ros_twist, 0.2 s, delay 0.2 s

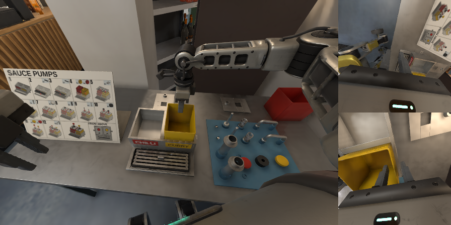R 449 -178 889, 0 0 -100, 92 -38 0, 34. L 280 200 1032, 0 0 -100, 92 -38 0, 22. Base. Head -17 49. Camera 115 -23 1266, 63 -19 -75, -29 -96 0

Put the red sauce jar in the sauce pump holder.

right_twist: {linear: {x: -0.011, y: -0.090, z: 0.124}, angular: {x: 0.00, y: -0.01, z: -0.30}}
right_gripper: {position: 0.034}
left_twist: {linear: {x: 0.000, y: 0.000, z: 0.000}, angular: {x: 0.00, y: 0.00, z: 0.00}}
left_gripper: {position: 0.022}
cmd_vel: {linear: {x: 0.000, y: 0.000}, angular: {z: 0.00}}
head: {pan: 0.00, tilt: 0.00}
